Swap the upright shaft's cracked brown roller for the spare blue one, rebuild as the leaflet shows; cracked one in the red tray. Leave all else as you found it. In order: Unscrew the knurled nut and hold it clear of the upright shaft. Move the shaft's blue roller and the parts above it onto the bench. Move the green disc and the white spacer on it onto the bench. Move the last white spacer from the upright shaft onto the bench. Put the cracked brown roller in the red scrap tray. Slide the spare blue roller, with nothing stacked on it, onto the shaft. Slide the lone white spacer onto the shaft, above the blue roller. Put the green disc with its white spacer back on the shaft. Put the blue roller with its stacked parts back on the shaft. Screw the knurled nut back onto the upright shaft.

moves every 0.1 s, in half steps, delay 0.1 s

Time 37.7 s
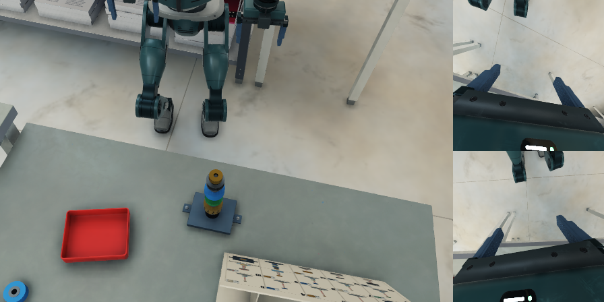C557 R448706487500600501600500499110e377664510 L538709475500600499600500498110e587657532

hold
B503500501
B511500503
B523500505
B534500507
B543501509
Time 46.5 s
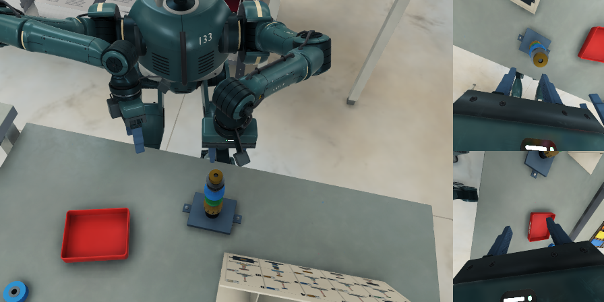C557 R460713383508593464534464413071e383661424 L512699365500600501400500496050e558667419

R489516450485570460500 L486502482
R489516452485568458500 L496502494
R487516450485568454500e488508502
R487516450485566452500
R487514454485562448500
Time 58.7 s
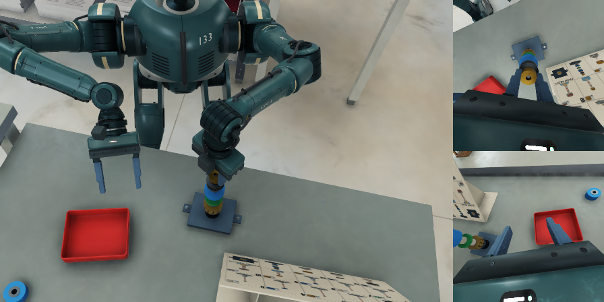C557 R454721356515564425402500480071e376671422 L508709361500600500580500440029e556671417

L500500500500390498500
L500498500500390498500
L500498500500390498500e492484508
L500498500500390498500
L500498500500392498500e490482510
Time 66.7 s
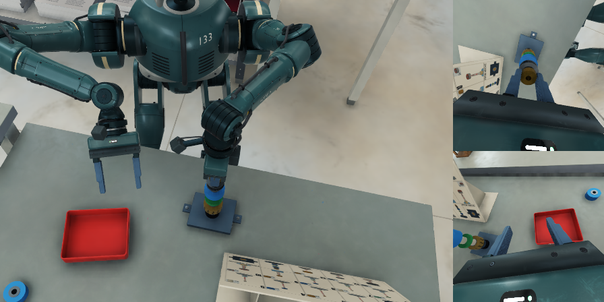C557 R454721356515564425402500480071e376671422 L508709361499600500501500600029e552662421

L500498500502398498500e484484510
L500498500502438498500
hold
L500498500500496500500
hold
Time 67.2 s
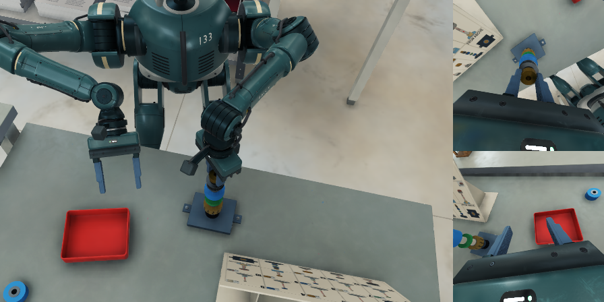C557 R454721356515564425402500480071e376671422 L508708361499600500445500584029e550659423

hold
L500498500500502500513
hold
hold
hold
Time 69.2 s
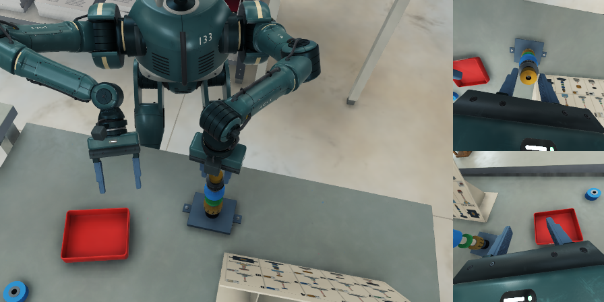C557 R454721356515564425402500480071e376671422 L508708361500600500592500461042e555669417

L500502500500608500500e500510496
L500500500500610500500
L500498500500610500500
L500500500500608500500e502510494
L500502500500610500500
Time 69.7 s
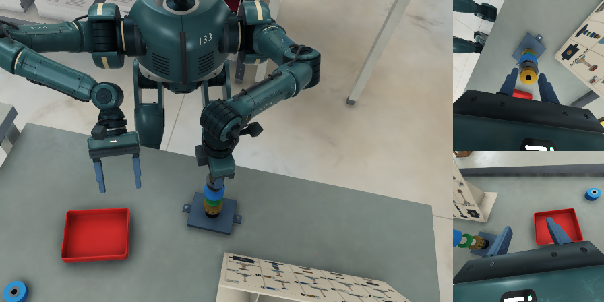C557 R454721356515564425402500480071e376672422 L509708361500600500513500401042e556673415

L500500500500610500500e502508496
L500502500502608500500
L500500500500608500500
L500500500500610502500e502508498
L500500500500610502500
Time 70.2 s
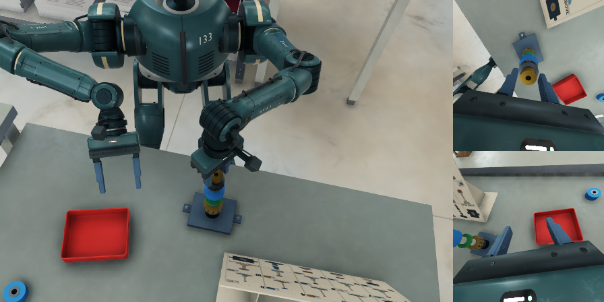C557 R454721356515564425402500480071e376671422 L509708361500600500421500439042e556676414

L498500500500610500500
L500500500500602500500e500506496
L500500500500562500500
L500500500500520500500
hold
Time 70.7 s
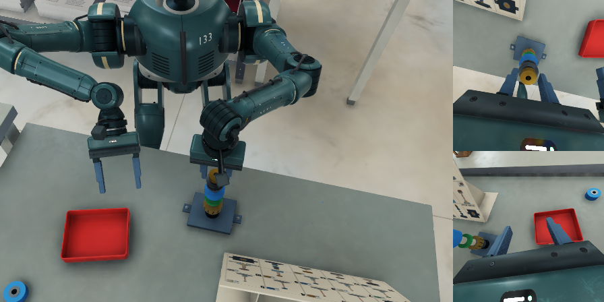C557 R454721356515564425402500480071e376671422 L508708361500600500401500515042e556678413

hold
L500500500500500500478
hold
hold
hold
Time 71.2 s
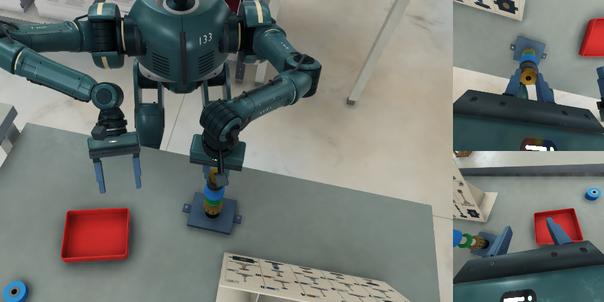C557 R454721356515564425402500480071e376671422 L509708361500600500401500515029e556678413

hold
hold
L500500500500474500500
L500500500500430500500
L500500500500402500500e500490504
L500500500500392500500
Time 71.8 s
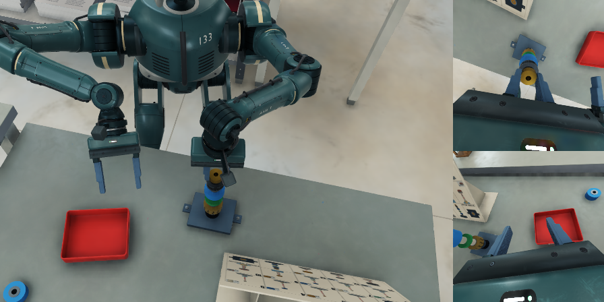C557 R454721356515564425402500480071e376671422 L509708361500600500400500490029e556678413

L500500500500390498500
L500500500500390498500e498486506
L500500500500390498500
L500500500500392498500
L500500500500392498500e496488506
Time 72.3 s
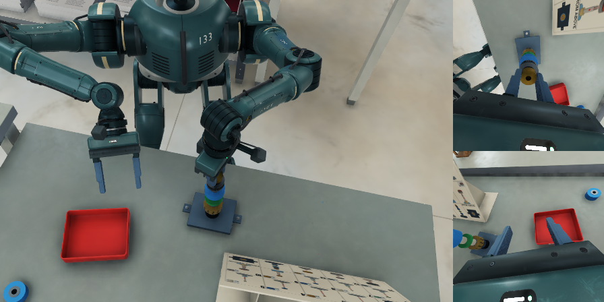C557 R454721356515564425402500480071e376671422 L509708361500600500458500409029e556675415

L500500500500390498500
L500500500500390498500e494486506
L500500500500390498500
L500500500502390498500
L500498500502390498500e492484506
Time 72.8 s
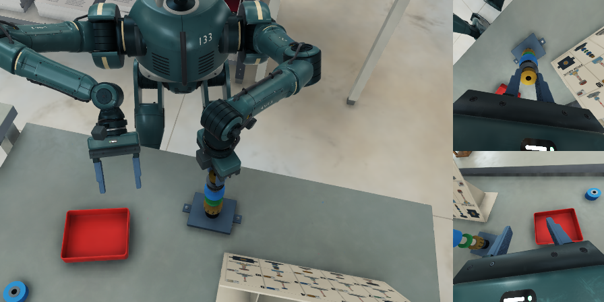C557 R454721356515564425402500480071e376672422 L509708361500600500558500418029e556672416

L500498500500392498500
L500498500500392498500
L500498498500390498500e492484508
L500498498500390498500
L500498498500390498500
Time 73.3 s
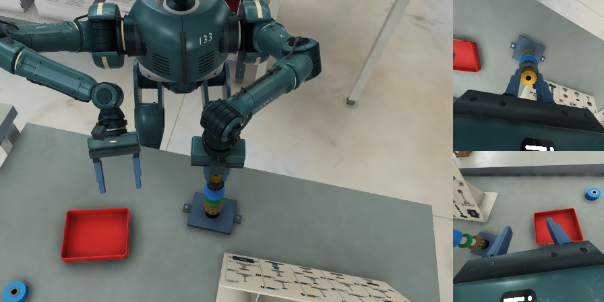C557 R454721356515564425402500480071e376671422 L508708361500600500600500509029e555668418

L500498500500390498500e490482510
L500498500500390498500
L500498500500392498500
L500498500500392498500e486480510
L500498500500390498500
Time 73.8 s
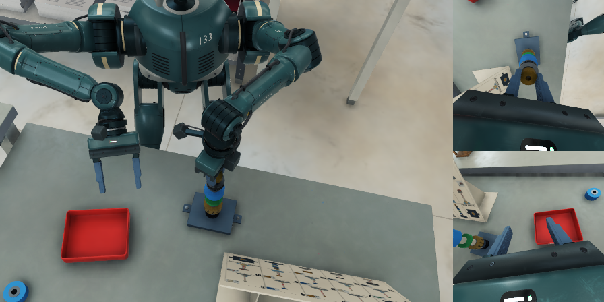C557 R454721356515564425402500480071e376671422 L508708361499600500542501591029e554664420

L500498500502390498500
L500498500502392498500e484484510
L500498500502416498500
L500498500502460498500
hold
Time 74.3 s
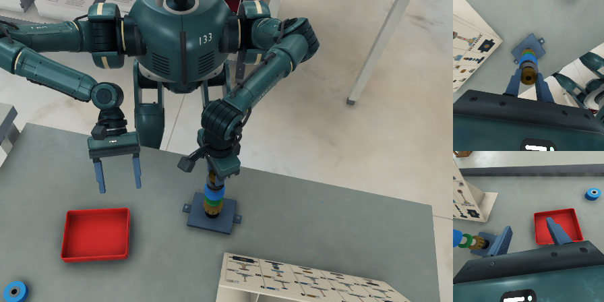C557 R454721356515564425402500480071e376671422 L508708361499600500449500586029e550660423

hold
L500498500500500500513
hold
hold
L500500500502500498500
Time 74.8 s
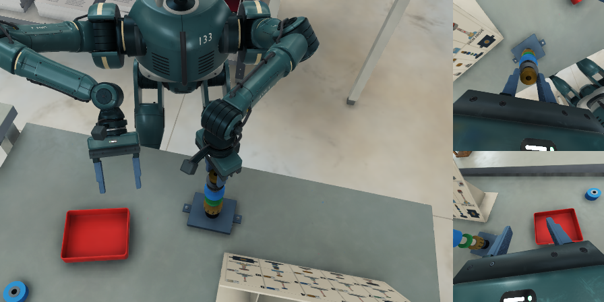C557 R454721356515564425402500480071e376671422 L508708361499600499445500584039e550659423

L500502500502508498500
L500502500500546500500
L502500500500588502500e512512492
L502500500500606500500
L500500500500608500500
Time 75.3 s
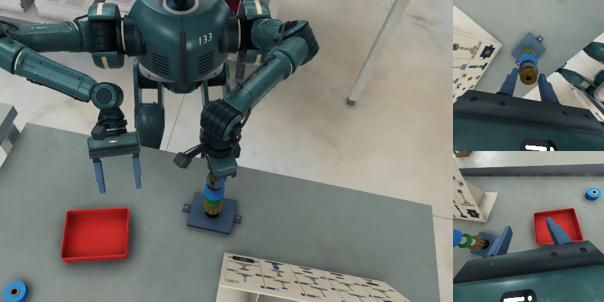C557 R454721356515564425402500480071e376671422 L509708361500600500477500597042e551661422

L498502500502610500500e508516492
L500500500502610502500
L500500500500608502500e506512494
L502502500500608500500
L498500502500610500500
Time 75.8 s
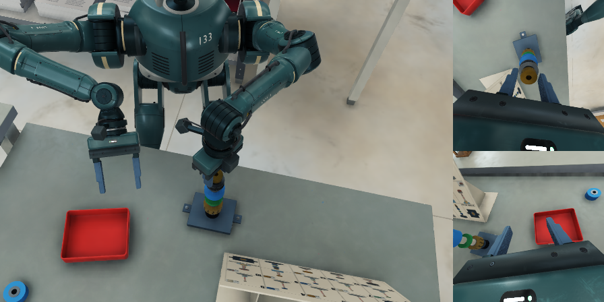C557 R454721356515564425402500480071e376671422 L509708361500600500572500569042e554665419

L498500500500610500500e504512492
L500500500500608500500
L500500500500608500500
L500502500502610500500e502512494
L502502500502610500500
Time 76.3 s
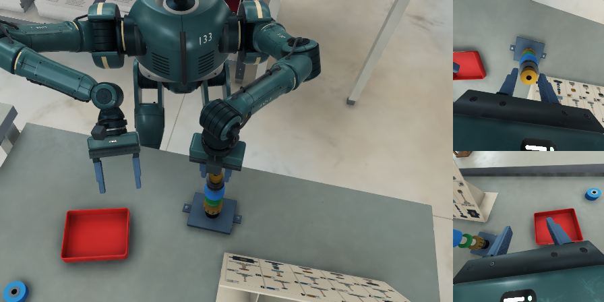C557 R454721356515564425402500480071e376671422 L508708361500600500596500472042e555670417

L500500500500610502500
L500500500500608502500e502510496
L500500500500608500500
L498500500500610500500
L500500500500610500500e500510494
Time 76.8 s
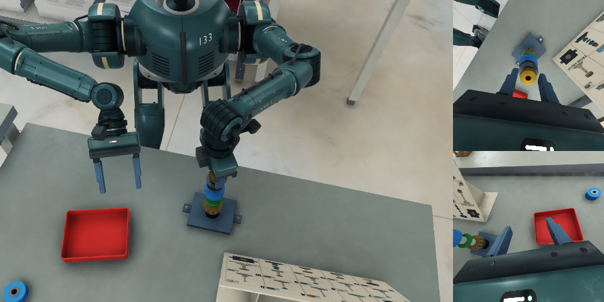C557 R454721356515564425402500480071e376672422 L509708361500600500523500403042e556673416

L500500500500608500500
L500500500500608500500e502508496
L500502500500602500500
L500500500500564500500
hold
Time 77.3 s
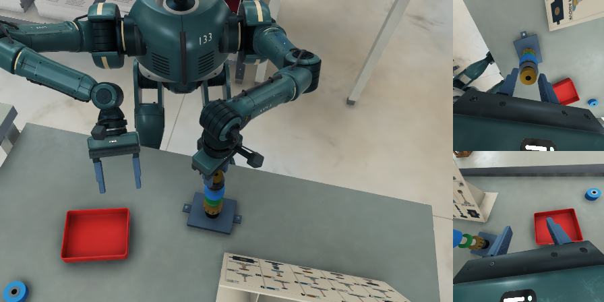C557 R454721356515564425402500480071e376671422 L508708361500600500429500430042e556676414

hold
hold
L500500500500500500478
hold
hold
hold
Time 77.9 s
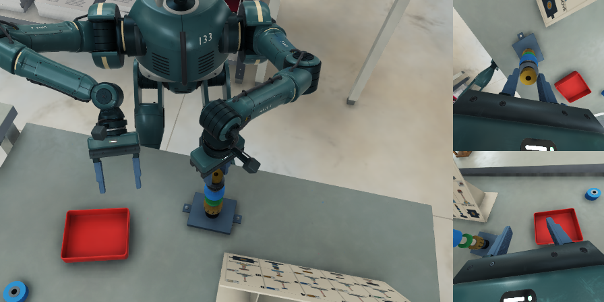C557 R454721356515564425402500480071e376671422 L509708361501600500423500437032e556676414

hold
hold
L500500500500476500500
L500500500500430500500e500490504
L500500500500400500500
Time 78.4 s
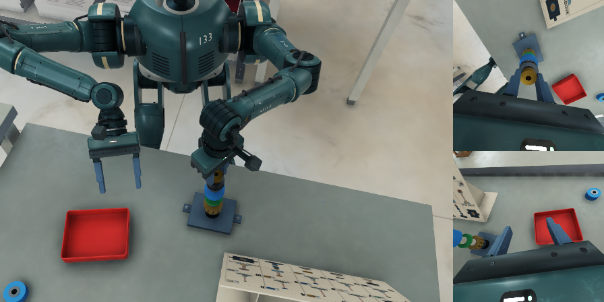C557 R454721356515564425402500480071e376671422 L509708361501600500433500426030e556676414

L500498500500392500500
L500498500500390500500e498486506
L500498500500390500500
L500498500500392498500
L500498500500392498500e494486508
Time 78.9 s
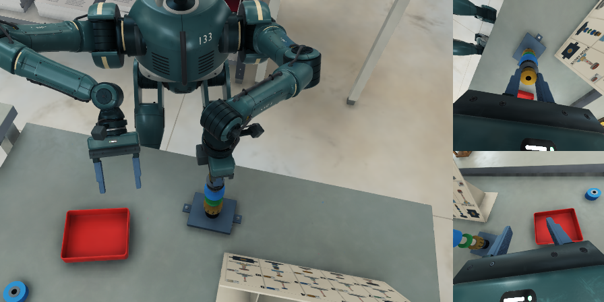C557 R454721356515564425402500480071e376671422 L509708361500600500530500405030e556673415

L500498500500390498500
L500498500498390498500
L500498500498390500500e500482508
L500498500498390500500
L500498500500390498500
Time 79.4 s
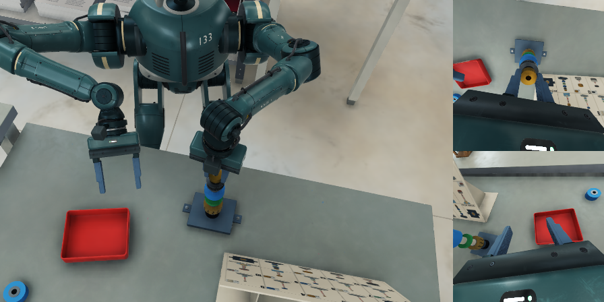C557 R454721356515564425402500480071e376671422 L508708361500600500598500478029e555670417

L500498500500392498500e492484508
L500498500498392498500
L500496500500390498500
L500496500500390498500e490482510
L500496500500390498500
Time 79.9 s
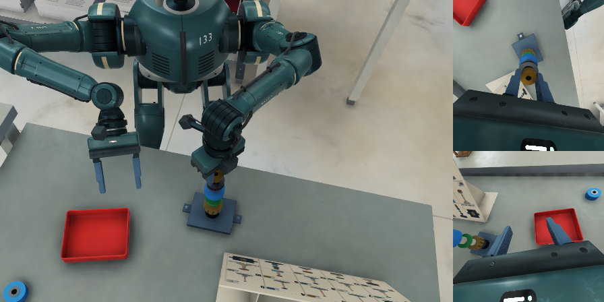C557 R454721356515564425402500480071e376671422 L508708361499600500568501574029e554666419

L500496500500390498500
L500498500500392498500e486482510
L500500500500392498500
L500498500500390498500
L500500500500416500500e490486508
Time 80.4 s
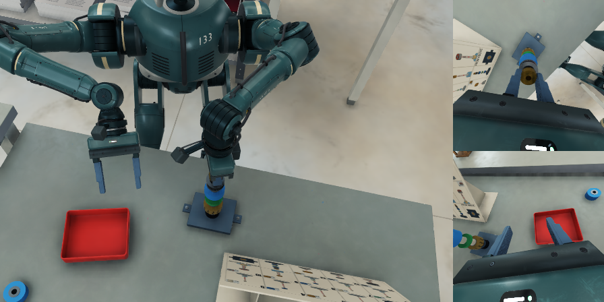C557 R454721356515564425402500480071e376671422 L508707361500600500470500595029e551661422

L500500500500460500500
L500498500
hold
hold
R514500504 L500492500
R530502509 L502484500
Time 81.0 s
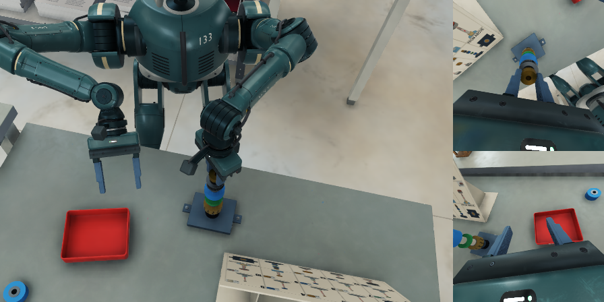C557 R454721356515564425402500480071e376671422 L508707361500600500445500583029e549660423

R556504517 L514480498
R575504524e565472465 L530484497
R589504528e581468464 L558506495
R591506528e587472464 L582528494
R593506528e591478466 L594540492
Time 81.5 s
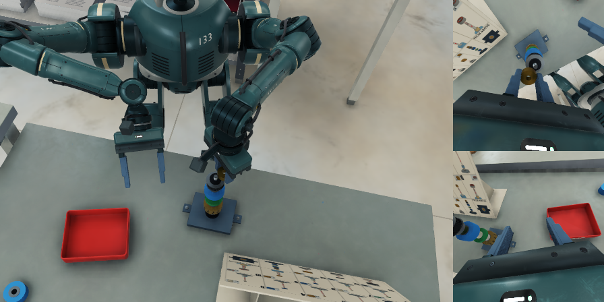C557 R470722362515564425402500480071e390666415 L515705360500600500445500583029e553659424

R593506530e593484472 L596542490
R593506530e595488478 L596544492
R591506528500498498500e592492484 L596548492
R581504526e582496490 L592554492
R568504520e570500496 L586562492e560544505
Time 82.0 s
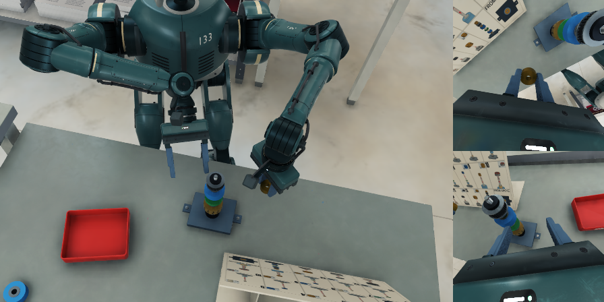C557 R496724370515564425402500480071e417661408 L542717358500600500445500583029e571664427

R546504503500500500500 L578566494e554548503
R522502487 L570566494e544544505
R506500488 L550552495e534540503
R502500496 L532534497
L516514500
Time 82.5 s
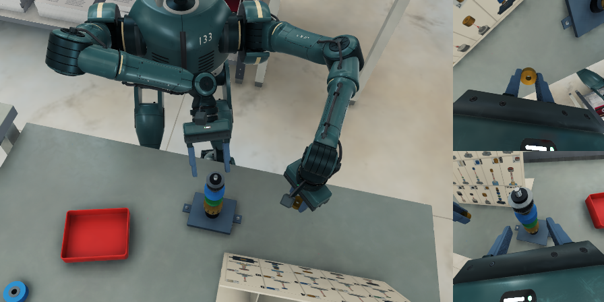C557 R506724371515564425402500480071e428662407 L562734357500600500445500583029e584676428

L504502500
hold
hold
L500500500
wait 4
R502502490
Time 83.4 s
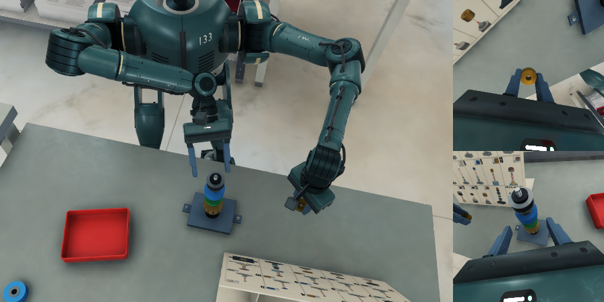C557 R506724371515564425402500480071e428662407 L564736357500600500445500583029e585677428

R505506478
R507510464
R509510456
R507510460
R505508472
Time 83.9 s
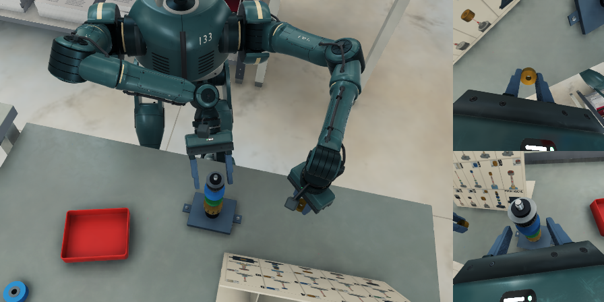C557 R508726362515564425402500480071e429665405 L564736357500600500445500583029e585677428

R502502486
hold
hold
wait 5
R500500500500500500469
hold
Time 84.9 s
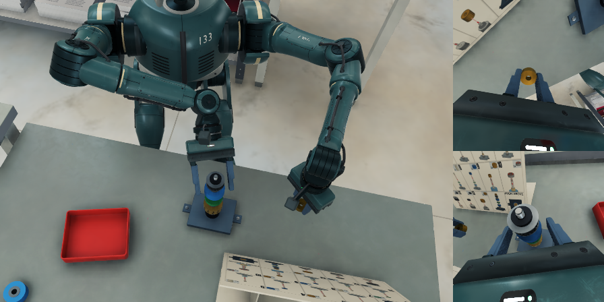C557 R509727360516564425402500480071e429667404 L564736357500600500445500583029e585677428

hold
hold
hold
hold
R500494500
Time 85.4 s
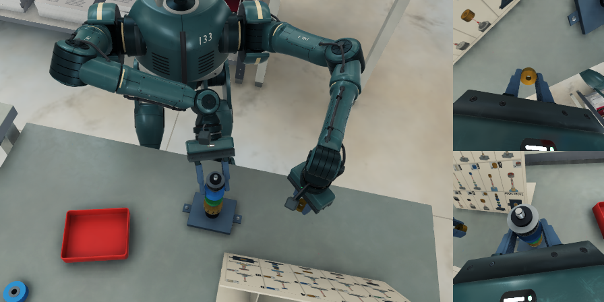C557 R509727360516564425402500480049e429667404 L564736357500600500445500583029e585677428

R500482500
R500458500
R498434502500500500500e490472520
R498418502e489466524
R498414502e489470522
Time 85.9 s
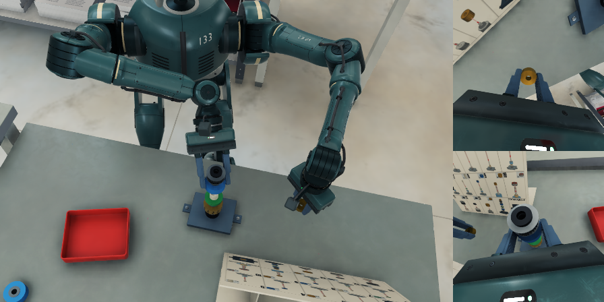C557 R509716360516564425402500480049e428663406 L564736357500600500445500583029e585678428

R492424500e486476518
R478446495e476486513
R460476487e462496507
R444504481e448506501
R440536479e446516493
